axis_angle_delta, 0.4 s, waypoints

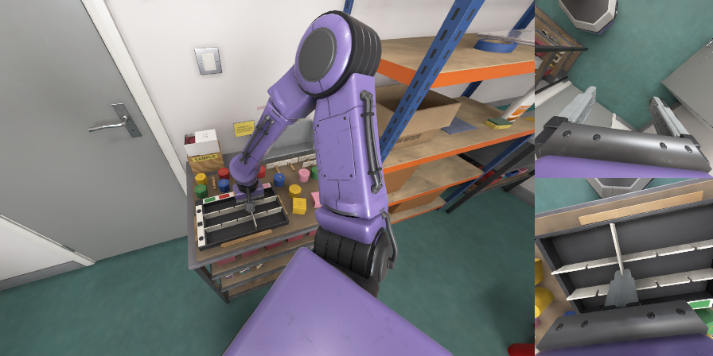R 391 -314 820, 0 0 -100, 53 85 0, 2. L 429 402 1100, 0 0 -100, 0 100 0, 94. Base. Head -50 47. Camera 101 -62 1380, 44 -53 -73, -77 -64 0

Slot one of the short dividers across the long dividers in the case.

right position: 0.0 0.0 -0.9; rotation: -0.38 -0.92 0.12 0.9; gripper: 0.0
left position: 0.0 0.0 0.0
base: 0.0 0.0 0.0
head: 0.3 0.0
